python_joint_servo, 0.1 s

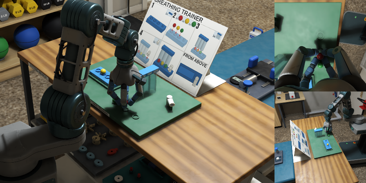R joints 9 -36 15 118 0 47 -116, 525 130 61, 0 0 -100, -80 60 0, 19, tips 0 -19 157, 19 0 157, 0 19 157, -19 0 157. Torso joints 534. Camera -203 -1054 1035, 46 69 -56, 84 -54 2
arm.servo_j([0.151, -0.631, 0.261, 2.053, 0.003, 0.825, -2.024])
arm.gripper.move(0.019)
arm.move_thumb(0.000, -0.019, 0.157)
arm.move_index(0.019, 0.000, 0.157)
arm.move_middle(0.000, 0.019, 0.157)
arm.move_ring(-0.019, 0.000, 0.157)
torso.move(0.534)

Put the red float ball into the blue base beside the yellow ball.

arm.servo_j([0.092, -0.620, 0.237, 1.952, 0.004, 0.953, -1.976])
arm.gripper.move(0.004)
arm.move_thumb(0.000, -0.015, 0.156)
arm.move_index(0.014, 0.000, 0.155)
arm.move_middle(0.000, 0.014, 0.155)
arm.move_ring(-0.013, 0.000, 0.155)
